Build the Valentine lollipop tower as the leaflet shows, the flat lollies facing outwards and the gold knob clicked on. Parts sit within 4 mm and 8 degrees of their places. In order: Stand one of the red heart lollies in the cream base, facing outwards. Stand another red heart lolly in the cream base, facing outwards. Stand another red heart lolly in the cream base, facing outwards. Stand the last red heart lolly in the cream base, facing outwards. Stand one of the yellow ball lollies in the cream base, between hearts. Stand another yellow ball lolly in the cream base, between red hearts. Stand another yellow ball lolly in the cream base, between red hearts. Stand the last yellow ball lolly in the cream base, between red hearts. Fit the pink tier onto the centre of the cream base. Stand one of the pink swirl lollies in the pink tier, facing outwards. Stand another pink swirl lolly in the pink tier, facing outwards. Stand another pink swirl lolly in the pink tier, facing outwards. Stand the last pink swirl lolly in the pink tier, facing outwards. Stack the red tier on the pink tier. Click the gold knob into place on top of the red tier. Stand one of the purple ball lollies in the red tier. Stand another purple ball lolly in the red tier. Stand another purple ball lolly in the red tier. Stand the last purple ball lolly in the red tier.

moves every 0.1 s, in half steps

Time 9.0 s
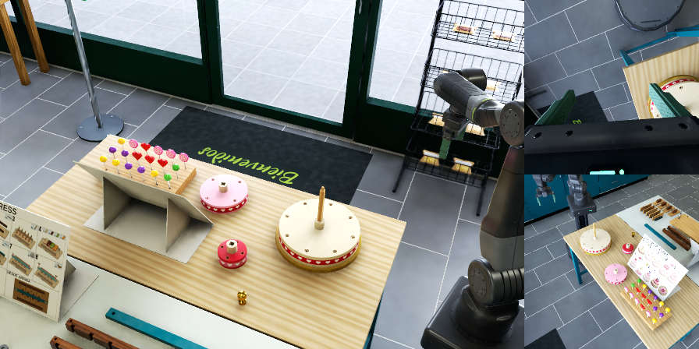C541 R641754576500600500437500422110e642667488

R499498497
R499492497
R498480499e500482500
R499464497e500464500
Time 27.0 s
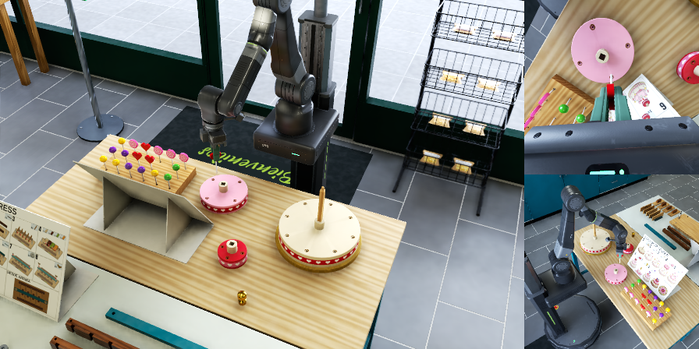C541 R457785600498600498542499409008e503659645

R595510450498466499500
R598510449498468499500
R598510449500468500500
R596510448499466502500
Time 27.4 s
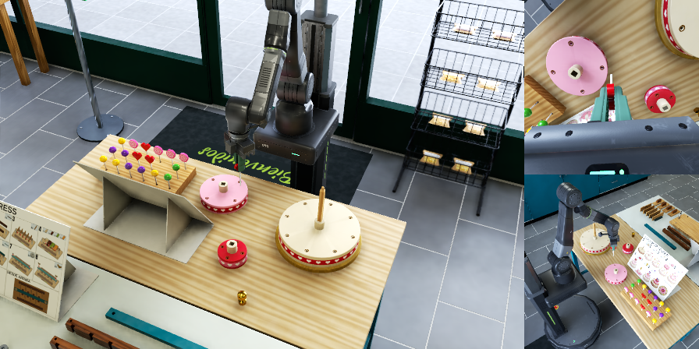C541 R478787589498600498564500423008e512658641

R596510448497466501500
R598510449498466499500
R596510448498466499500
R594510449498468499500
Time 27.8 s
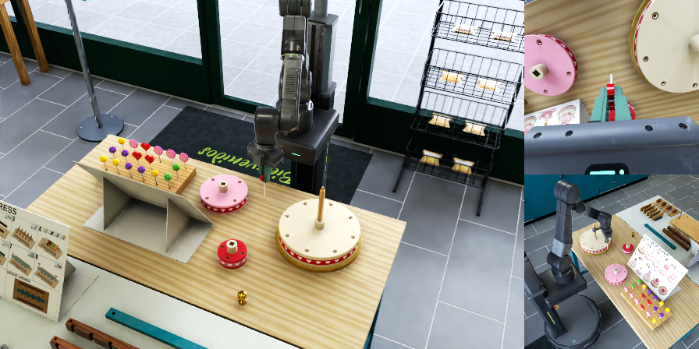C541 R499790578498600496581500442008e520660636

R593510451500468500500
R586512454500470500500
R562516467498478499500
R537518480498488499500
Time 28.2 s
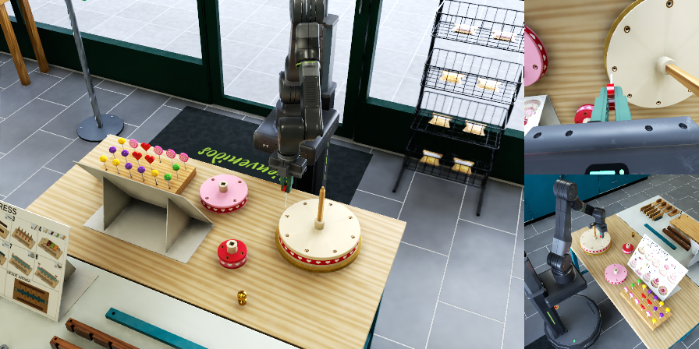C541 R515793569498600496591500458008e528662630

R517512491
hold
hold
hold
R499498502500498500500
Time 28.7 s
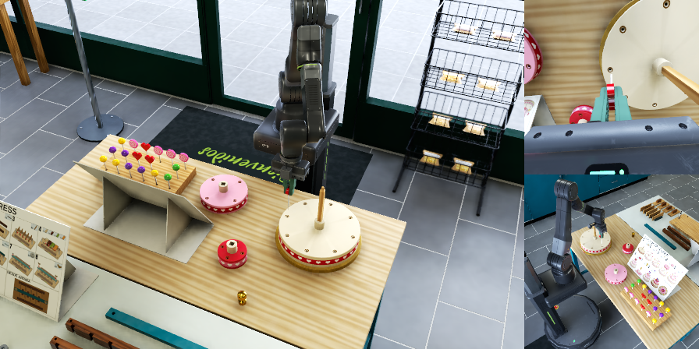C541 R516794568498600496591500459008e529663628

R499500502
R496512502501500498500
R495526501
R495530501501500498500
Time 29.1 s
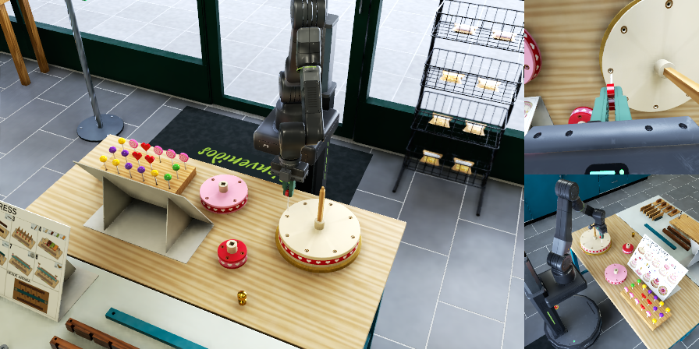C541 R516797568499600496591499459008e529665625

R496528502
R498524503
R499524502
R499524502
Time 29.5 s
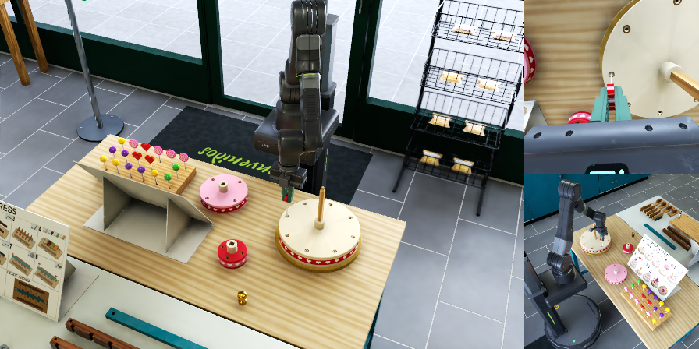C541 R516803568499600497591499460008e529667620

R499524502
R499524502
R499522502
R499512502
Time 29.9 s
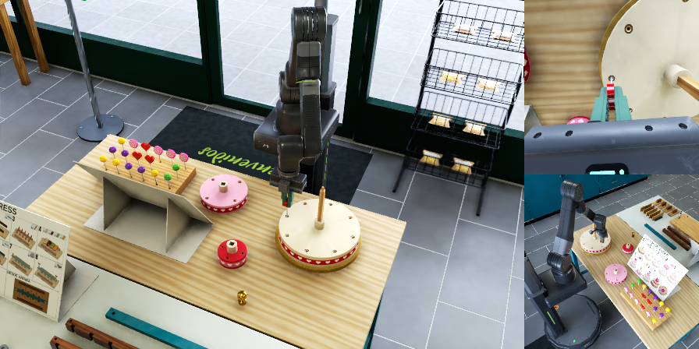C541 R515808568499600497591499460008e529670616

hold
hold
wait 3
R497498501
hold
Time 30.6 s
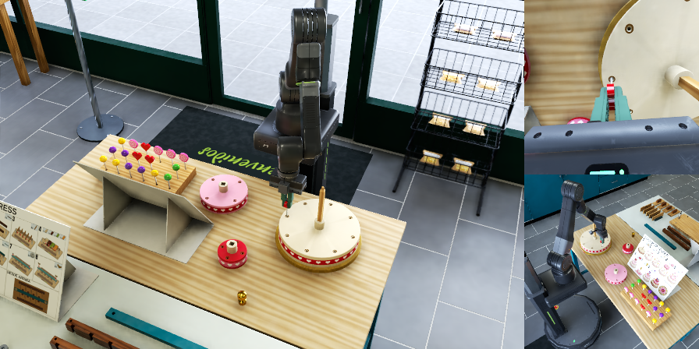C541 R515809568500600497592499460008e529671616

hold
hold
R499500502499500502518
hold
hold
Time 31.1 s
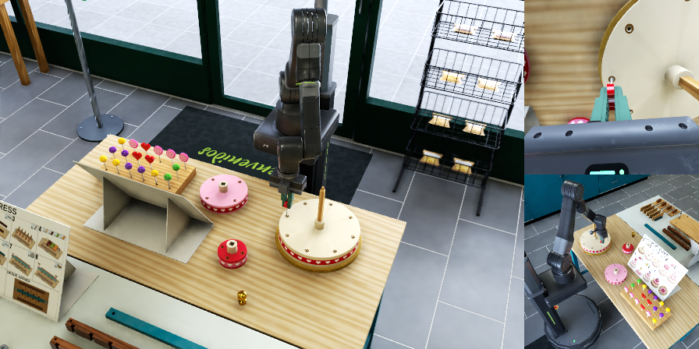C541 R515809568499600497591499460008e529671615

hold
hold
hold
R498488503
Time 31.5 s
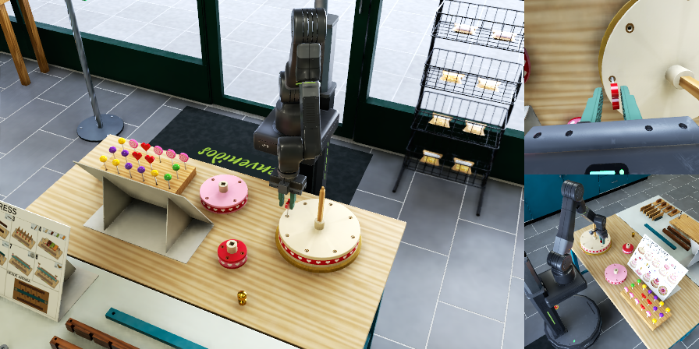C541 R515809568499600497591500460026e529671615

R498472503
R495456504500502500500
R490444508500508500500
R467448520500516500500
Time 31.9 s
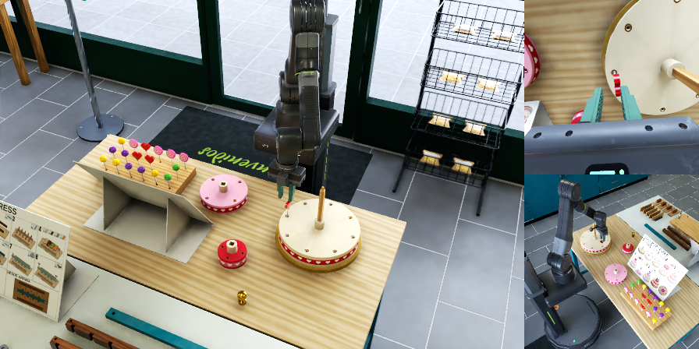C541 R513799569499600497590499456026e528666623

R435466538501524498500
R411484547501530498500
R404496552500532500500
R405502553502534501500
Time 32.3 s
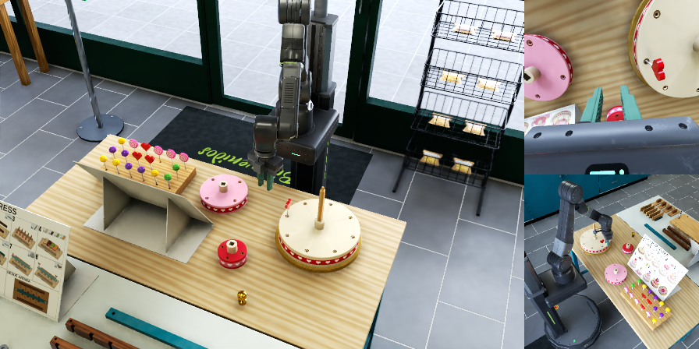C541 R495796579499600497578499437026e519662630

R405504553502534501500
R404504552500532500500
R404504552500532500500
R404504552502534501500
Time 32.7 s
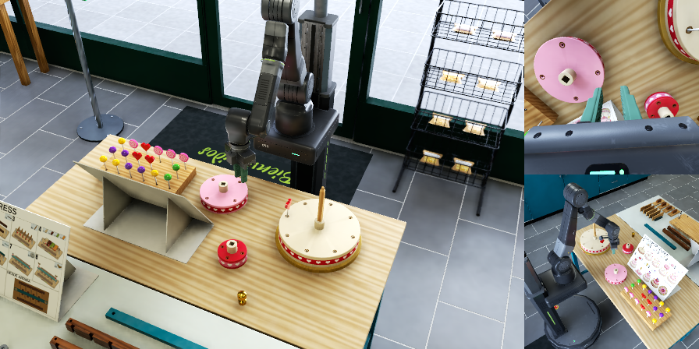C541 R474797590499600498560499420026e509662632

R404504552502534501500
R404504552502532501500
R405504553502532501500
R406504551502532501500
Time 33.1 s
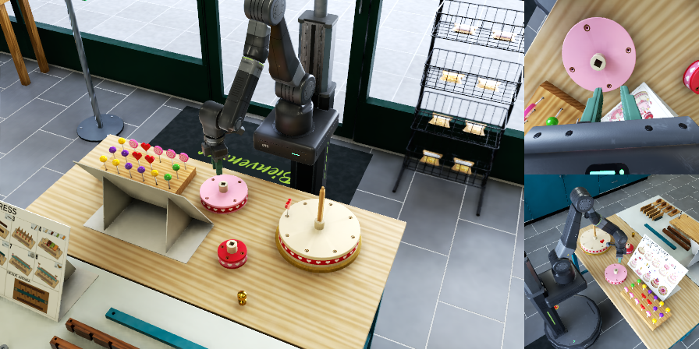C541 R453798602499600499538499408026e497664635

R405504550500532500500
R405506553500534500500
R405506553501534503500
R406504551502532501500
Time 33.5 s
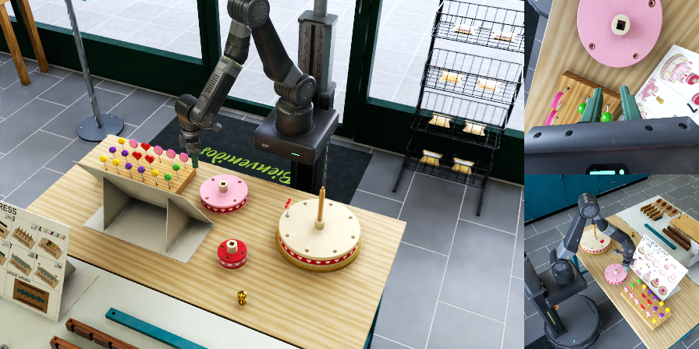C541 R433799613499600499514499401026e485667638

R406504551502532501500
R405504550502532501500
R406504551502532501500
R406504551502534501500
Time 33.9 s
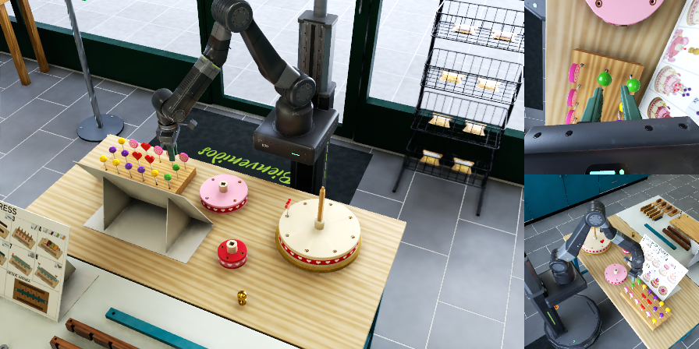C541 R412800624500600500490500401026e472672642

R406502551500532500500
R409504550500532500500
R415508549501530503500
R432514539501524503500
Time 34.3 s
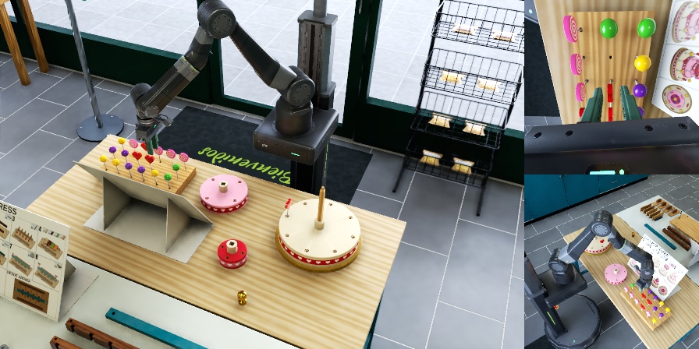C541 R392802634500600500467500406026e460679646

R458520524502514501500
R481518512500508500500
R495508504
hold
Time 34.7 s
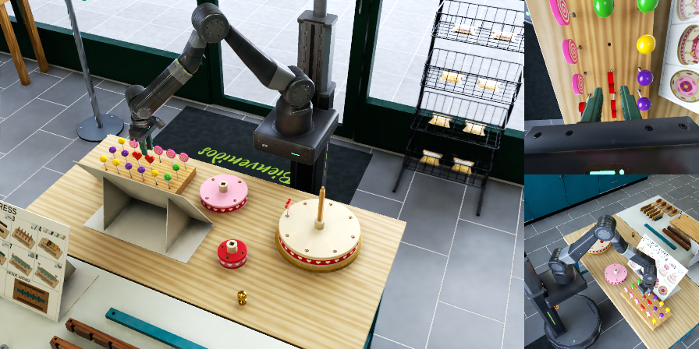C541 R388805637500600500462500407026e454683647

hold
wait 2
R504498500
R505498499
hold
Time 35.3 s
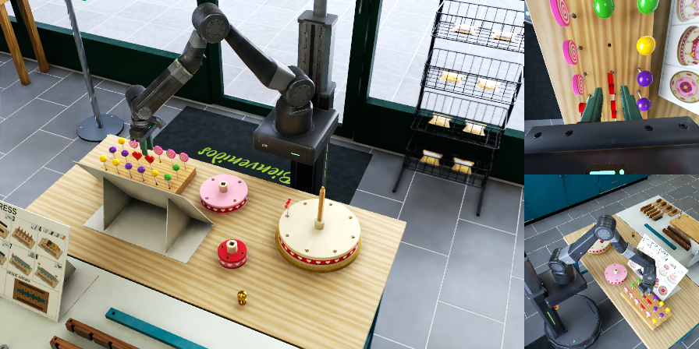C541 R388805636500600500462500407026e455683647

hold
hold
R503510502
R503524499
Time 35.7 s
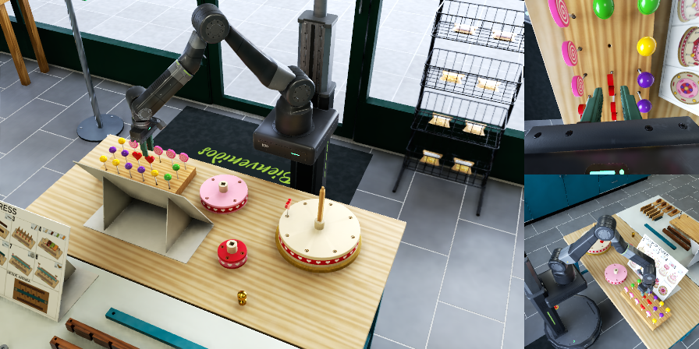C541 R388806636500600500462500407026e454683647

R503534499500498500500
R503536499
R503534502
R502526501499500502500
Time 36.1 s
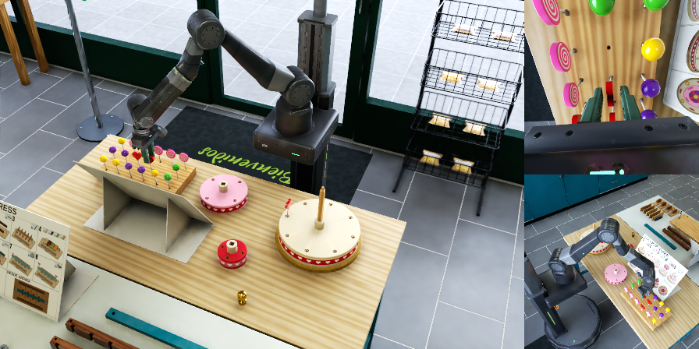C541 R388815636500600500463500407026e451687645

R502514501
hold
hold
R504498500500500500474
hold
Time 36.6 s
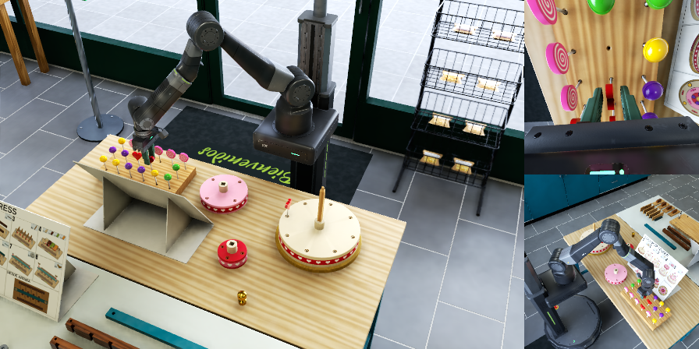C541 R388816636500600500463500407026e450688645

hold
R502498501
hold
hold
R502496501
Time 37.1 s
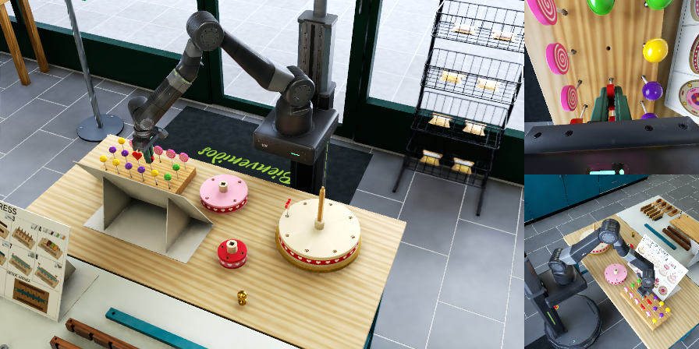C541 R388816636500600500463500407008e450688645

R502482501
R502464501
R502448501
R505440499
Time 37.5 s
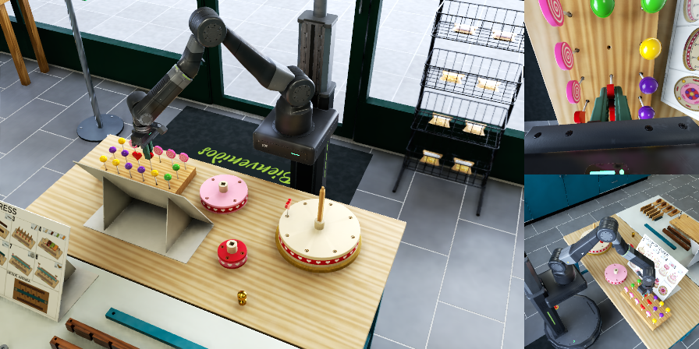C541 R388810636500600500463500407008e453685646

R514428492
R525420485
R543422472
R559432461502502501500
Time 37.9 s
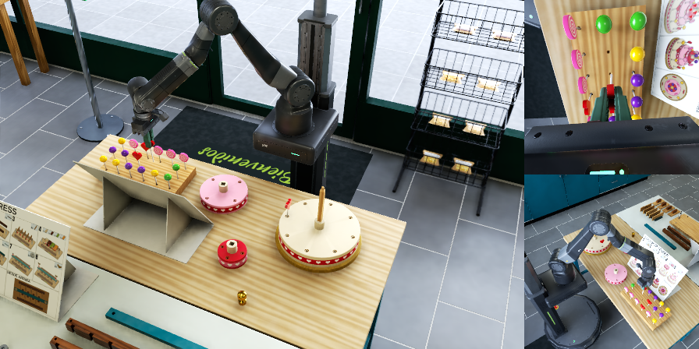C541 R393794632500600500463500407008e463675648

R573452448
R583472440
R586488438
R588496439
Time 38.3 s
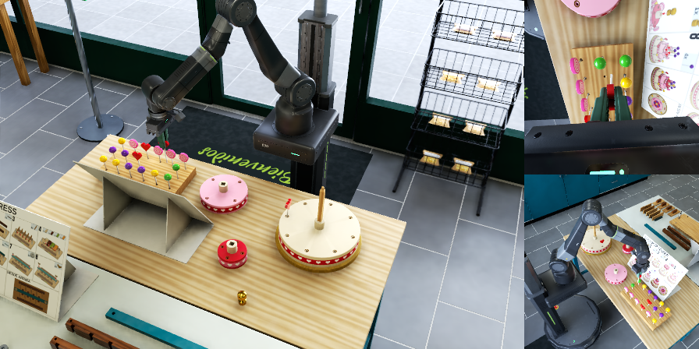C541 R408787621499600501462501407008e477668645

R588500439
R589502437499500502500
R587502436
R588502439
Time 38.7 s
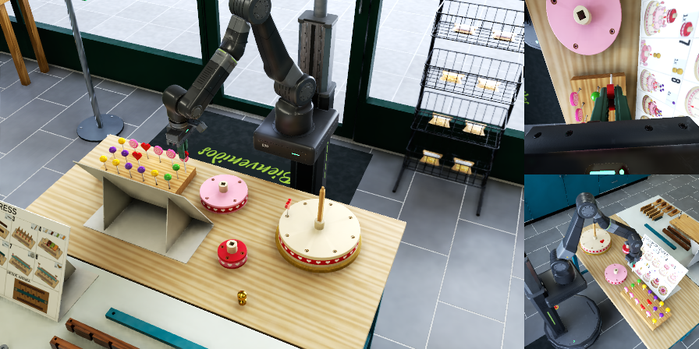C541 R429787606498600501462500407008e488665640

R588502439498502499500
R588502439
R586502438500500500500
R586502438500500500500
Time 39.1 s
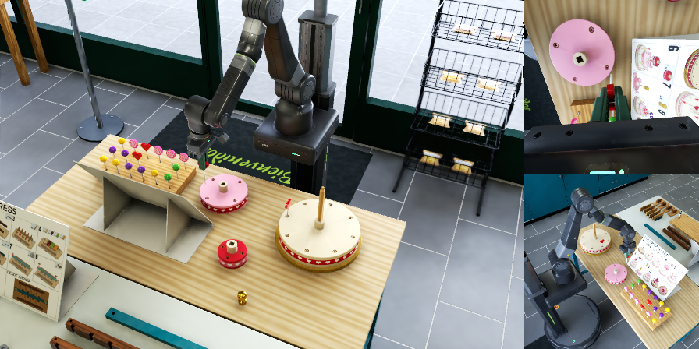C541 R445788594498600501461500408008e497664635

R589502437
R588502439
R586502438500500500500
R586502438
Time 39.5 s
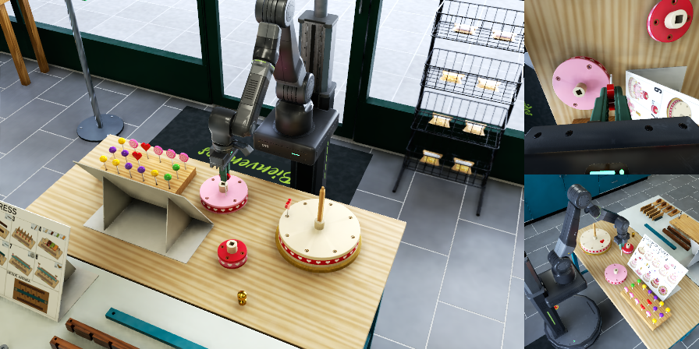C541 R466789578497600502461500408008e506664630

R586502438500502500500
R585502439
R585502439
R585502439
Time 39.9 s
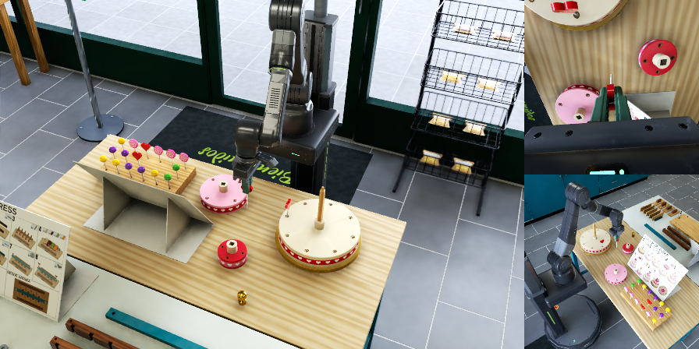C541 R485790564497600502460501408008e515666623

R586502438
R586502438499500502500
R585502439
R585502439
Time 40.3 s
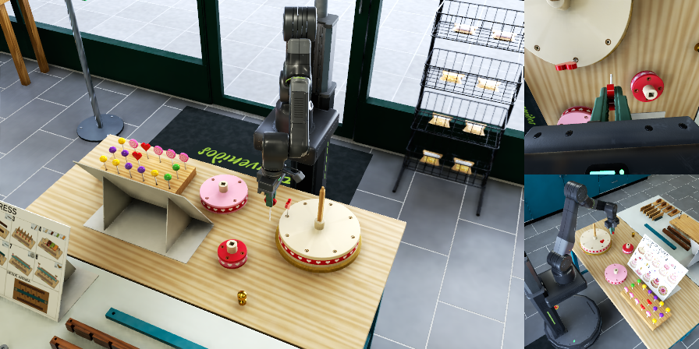C541 R501790552495600502460500408008e524670616

R585502439
R585502439500502500500
R582504442
R574506446
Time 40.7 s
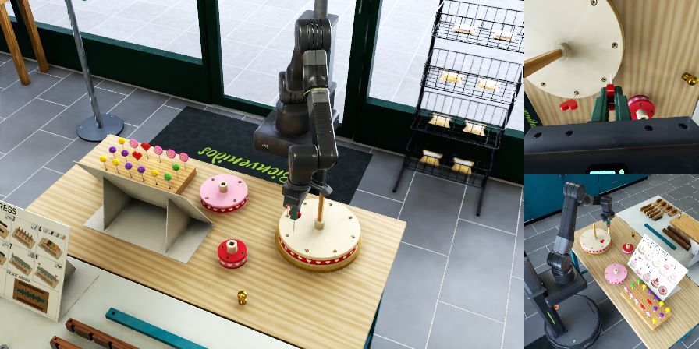C541 R522791536495600503459500409008e533677608

R553510462
R531514479
R514510492
hold
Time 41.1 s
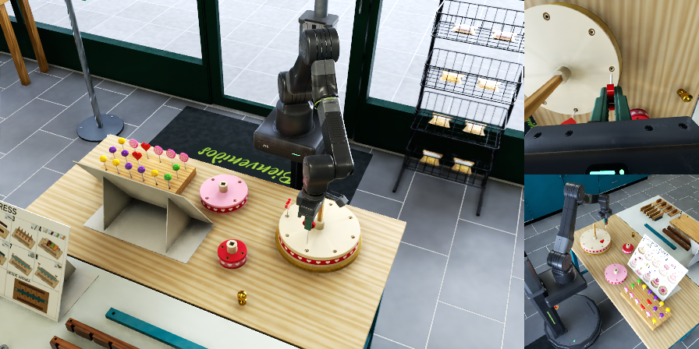C541 R530794530495600503459500409008e537681604

hold
hold
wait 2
R495498504
R494498506
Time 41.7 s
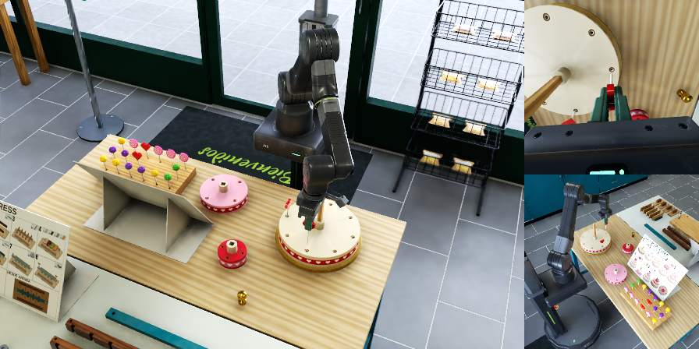C541 R530794530495600502459500409008e537681604

hold
hold
R500512500498500499500
R500526500
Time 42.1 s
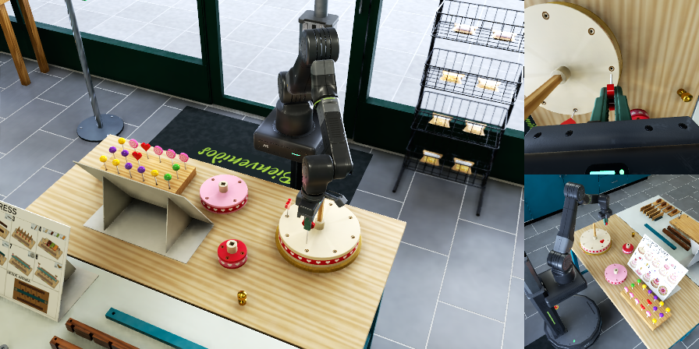C541 R530795530496600502459500409008e537681603

R500530500499500497500
R501526503
R501524503498500499500
R501522503
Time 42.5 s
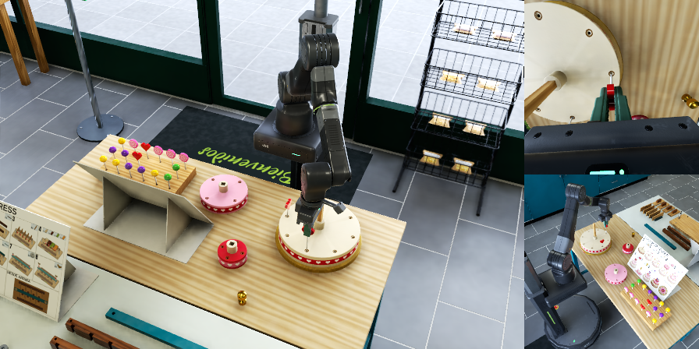C541 R530802530497600502459500409008e537684601

R499522502
R498524503
R498524503
R499522502
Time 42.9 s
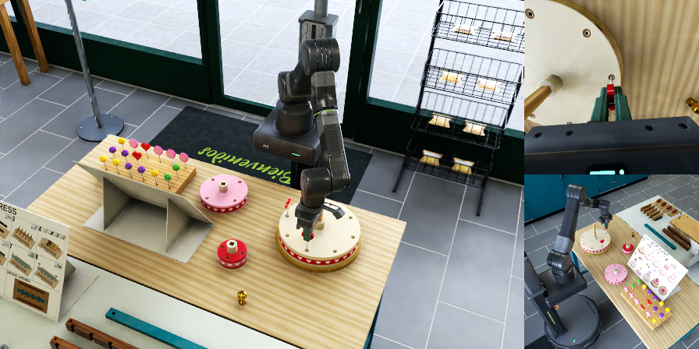C541 R530807530497600501459500409008e537687598

R499512502
hold
hold
R500498504500500500518
hold
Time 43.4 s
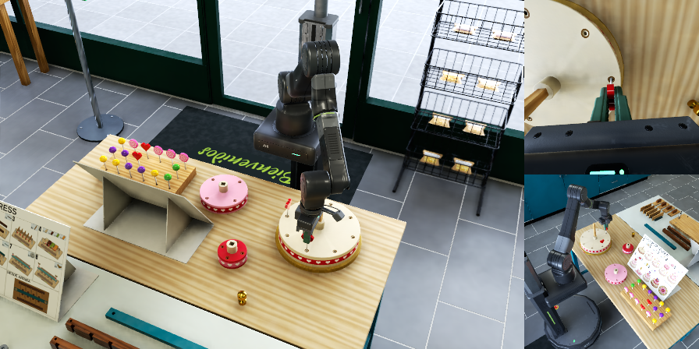C541 R530809530497600501459500409008e537687598

hold
R499498502
hold
hold
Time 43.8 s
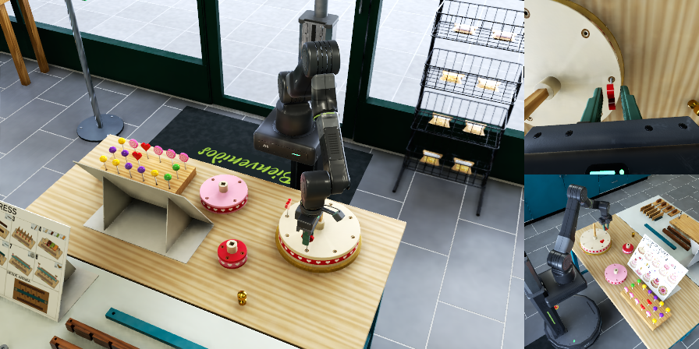C541 R530809530497600502459500409026e538688598

R499496502
R499482502
R498464503
R493448508
